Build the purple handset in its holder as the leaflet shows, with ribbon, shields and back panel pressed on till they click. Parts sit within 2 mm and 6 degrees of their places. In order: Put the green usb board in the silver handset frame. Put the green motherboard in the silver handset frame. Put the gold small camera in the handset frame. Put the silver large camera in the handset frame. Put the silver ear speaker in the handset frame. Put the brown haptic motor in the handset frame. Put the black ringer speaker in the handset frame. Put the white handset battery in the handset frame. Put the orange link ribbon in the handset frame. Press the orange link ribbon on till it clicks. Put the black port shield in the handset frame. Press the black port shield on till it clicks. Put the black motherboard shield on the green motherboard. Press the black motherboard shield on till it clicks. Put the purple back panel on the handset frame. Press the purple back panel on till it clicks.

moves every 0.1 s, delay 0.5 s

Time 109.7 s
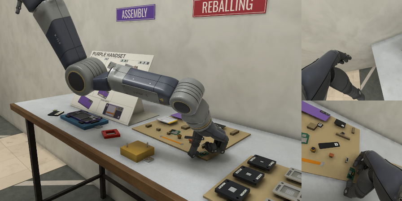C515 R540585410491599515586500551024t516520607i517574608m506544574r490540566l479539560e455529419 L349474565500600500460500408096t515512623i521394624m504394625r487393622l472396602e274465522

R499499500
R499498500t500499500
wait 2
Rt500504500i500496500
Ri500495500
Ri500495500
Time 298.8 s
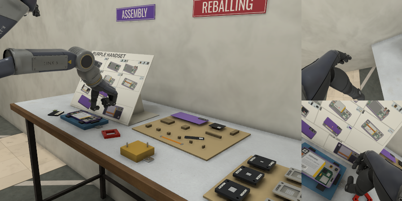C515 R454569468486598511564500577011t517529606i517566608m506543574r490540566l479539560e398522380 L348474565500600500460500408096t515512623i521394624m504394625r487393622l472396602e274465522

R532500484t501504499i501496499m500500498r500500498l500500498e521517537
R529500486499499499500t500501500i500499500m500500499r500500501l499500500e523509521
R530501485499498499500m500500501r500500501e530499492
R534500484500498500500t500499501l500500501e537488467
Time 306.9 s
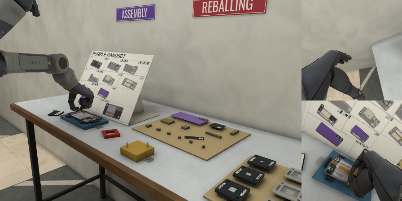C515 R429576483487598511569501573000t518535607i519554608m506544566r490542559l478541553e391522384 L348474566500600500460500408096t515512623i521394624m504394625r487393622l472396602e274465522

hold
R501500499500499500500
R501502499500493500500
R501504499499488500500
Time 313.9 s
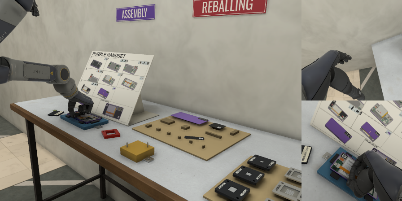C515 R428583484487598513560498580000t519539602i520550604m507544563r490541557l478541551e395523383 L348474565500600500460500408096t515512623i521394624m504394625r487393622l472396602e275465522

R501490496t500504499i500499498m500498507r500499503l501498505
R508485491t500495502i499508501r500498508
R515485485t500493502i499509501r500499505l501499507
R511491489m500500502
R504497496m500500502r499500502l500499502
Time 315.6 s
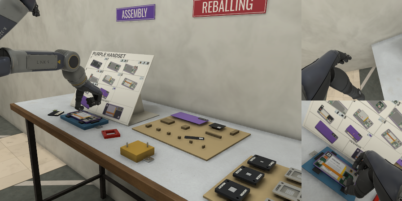C515 R441571474486599509557500582016t517525608i517568608m506544574r490541566l479539559e398521378 L348474565500600500460500408096t515512623i521394624m504394625r487393622l472396602e274465522

R549499475500495500500
R548500479500495500500
R546501483500495499500e535510516
R545501485500495499500e544498498
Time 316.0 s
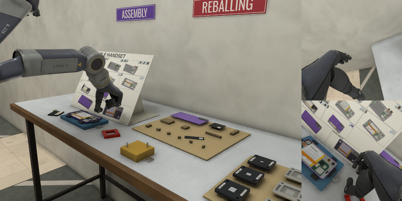C515 R461569463485598508549501587016t517525607i517569608m506543574r490541566l479539559e405523379 L348474565500600500460500408096t515512623i521394624m504394625r487393622l472396602e274465522

R548499486500496499500
R551499486500496499500
R553499487500495499500
R553499487500495499500
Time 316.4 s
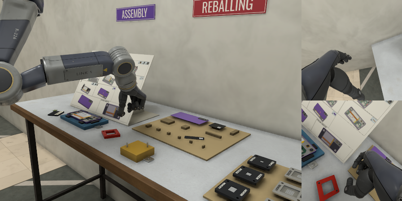C515 R479569453484598507542500591016t517525607i517569608m506543574r490541566l479539559e415531389 L348474565500600500460500408096t515512623i521394624m504394625r487393622l472396602e274465522

R553499488500495499500
R552502488500495499500
R550506487500495499500
R542512489500495499500
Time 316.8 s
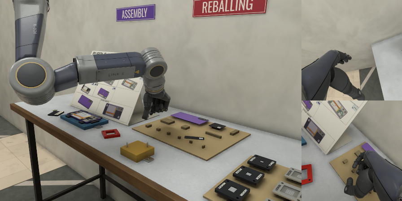C515 R502570446483598506534500594016t517525607i517569608m506543574r490541566l479539559e436527385 L349474565500600500460500408096t515512623i521394624m504394625r487393622l472396602e274465522

R530518492500496499500
R517518494
R506512496
R500506497499500499500
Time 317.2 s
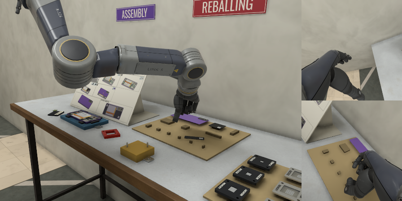C515 R523570442482598505527500596016t517525607i517569608m506543574r490541566l479539559e460515386 L349474565500600500460500408096t515512623i521394624m504394625r487393622l472396602e274465522

R498502498
hold
hold
hold
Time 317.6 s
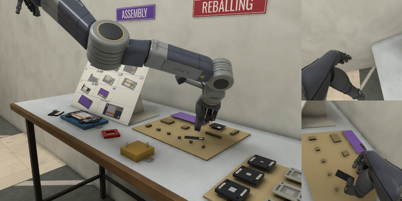C515 R539576438482598504520500598016t517525607i517569608m506543574r490541566l479539559e475506396 L349474565500600500460500408096t515512623i521394624m504394625r487393622l472396602e274465522

hold
hold
R498499500
hold
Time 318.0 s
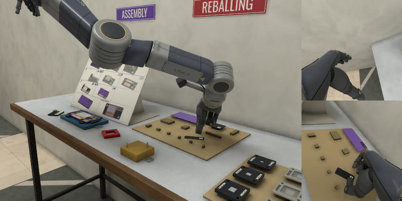C515 R540578438483599503520500598016t517525607i517569608m506543574r490541566l479539559e475506397 L349474565500600500460500408096t515512623i521394624m504394625r487393622l472396602e274465521

R498499499
hold
R499499500
R499500500
R499507500
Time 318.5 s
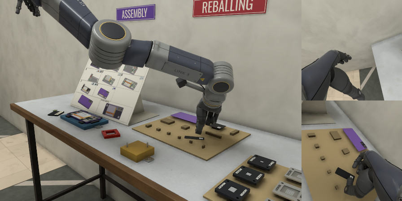C515 R540578438483599503520500598016t517525607i517569608m506543574r490541566l479539559e475507397 L349474565500600500460500408096t515512623i521394624m504394625r487393622l472396602e274465522

R499514499501500500500
R499515499
R500512500
R499507499
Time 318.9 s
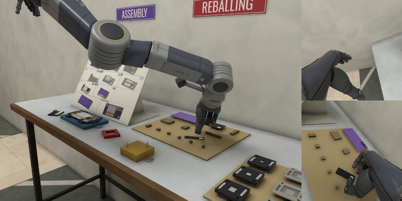C515 R540578438483598503520501598016t517525607i517569608m506543574r490541566l479539559e475507397 L349474565500600500460500408096t515512623i521394624m504394625r487393622l472396602e274465522

R499503499
hold
hold
R499499500t500504500i500496500
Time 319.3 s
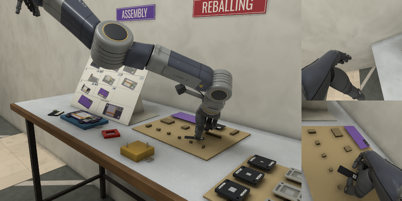C515 R540584438483598504520500598016t517525607i517569608m506543574r490541566l479539559e476507400 L349474565500600500460500408096t515512623i521394624m504394625r487393622l472396602e274465522

Rt500505500i500495500
hold
Ri500495500
Ri500495500
Rt500501500i500495500
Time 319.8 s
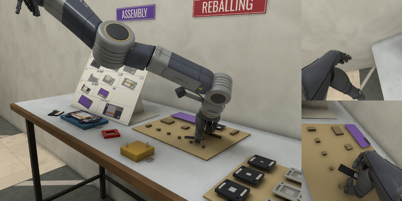C515 R540585438483598504520500598016t517525607i517569608m506543574r490541566l479539559e477507402 L349474565500600500460500408096t515512623i521394624m504394625r487393622l472396602e274465522

Rt500498499i500499499
Rt501502498i501497498m500500498r500500499l500500499
Rt501504498i501496498m500500497r500500497l501500497
R499498499m500500497
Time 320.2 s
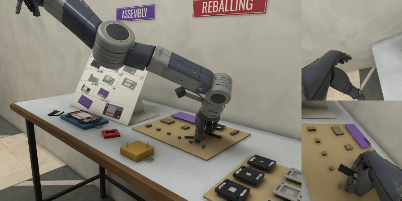C515 R540585438483598504520500598009t517530607i518564608m506543574r490541566l479539559e477507402 L349474565500600500460500408096t515512623i521394624m504394625r487393622l472396602e274465522

R499497499i501495498m500500497r500500497
R499495500t499504498m500500497r500500497l501500498
R499492500i501494497m500500497l500500498
R499490499t499503498m500500497r500500497l500500498
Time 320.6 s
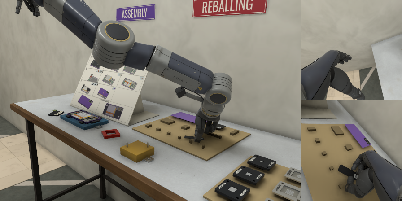C515 R540585438483598504520500598009t517529606i518561607m507543574r490541566l479539559e477507402 L349474565500600500460500408096t515512623i521394624m504394625r487393622l472396602e274465522

R499489499m500500497l500500498
R499488499m500500497r500501497l500501498
R499489499
R499493499
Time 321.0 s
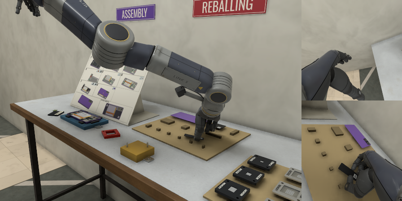C515 R540584438483598504520500598007t519530606i518562608m507543570r490540562l479539556e476507401 L349474565500600500460500408096t515512623i521394624m504394625r487393622l472396602e274465522

hold
R499499500
hold
hold
